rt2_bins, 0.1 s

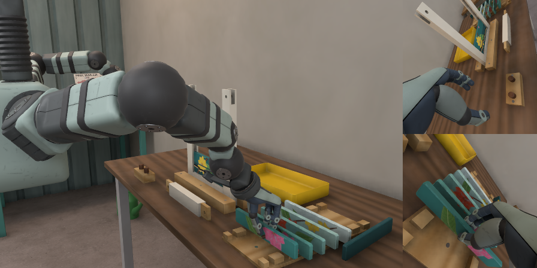R 490 -340 46, 2 -3 -100, 100 -2 2, 6, tips 12 30 105, 20 48 105, 5 48 105, -9 36 47. L 434 318 198, -1 0 -100, -71 70 1, 52, tips 13 -7 104, 19 -72 105, 6 -71 105, -8 -34 55. Base. Camera 23 -905 422, 47 85 -21, 87 -49 -3

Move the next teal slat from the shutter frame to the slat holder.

0 128 127 127 128 128 128 255 128 128 128 128 128 128 128 128 128 128 128 128 128 128 128 128 128 128 91 128 128 128 128 128 128 128 128 128 128 128 128 128 128 128
